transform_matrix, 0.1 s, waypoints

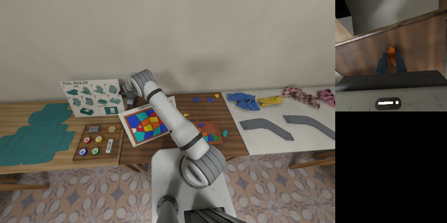R 616 397 25, 2 8 -100, 98 -20 0, 19. Base. Camera -4 145 820, 56 -4 -83, -8 -100 0
matrix: 0.196 0.981 0.015 0.616 0.978 -0.196 0.075 0.397 0.077 0.000 -0.997 0.025; gripper: 0.019
base: 0.000 0.000 0.000

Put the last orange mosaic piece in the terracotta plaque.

matrix: 0.206 0.978 0.016 0.615 0.975 -0.207 0.079 0.391 0.081 -0.001 -0.997 0.050; gripper: 0.015
base: 0.001 0.000 0.000
